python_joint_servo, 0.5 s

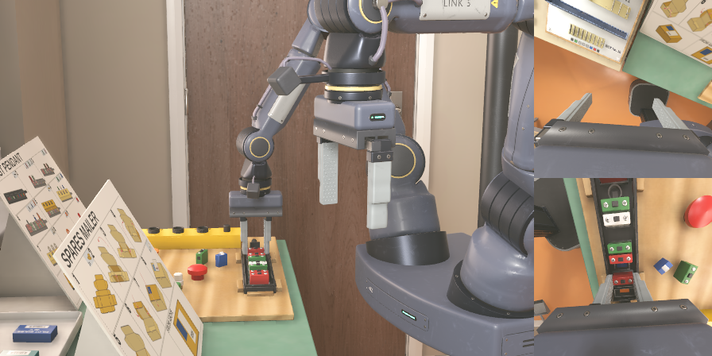R joints 23 14 -7 127 -30 32 -77, 303 -356 46, 0 0 -100, 95 -30 0, 35. L joints 6 14 -2 74 -19 90 -9, 450 369 316, 0 0 -100, 0 -100 0, 110. Torso joints 485. Base. Camera 841 1131 523, -35 -92 -20, -93 36 0
right.servo_j([0.397, 0.246, -0.128, 2.222, -0.522, 0.559, -1.351])
right.gripper.move(0.035)
left.servo_j([0.106, 0.240, -0.039, 1.283, -0.336, 1.568, -0.151])
left.gripper.move(0.110)
torso.move(0.485)
base.move(0.000, 0.000, 0.000)

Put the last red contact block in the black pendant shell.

right.servo_j([0.399, 0.245, -0.128, 2.223, -0.524, 0.558, -1.358])
right.gripper.move(0.025)
left.servo_j([0.105, 0.239, -0.039, 1.284, -0.336, 1.568, -0.151])
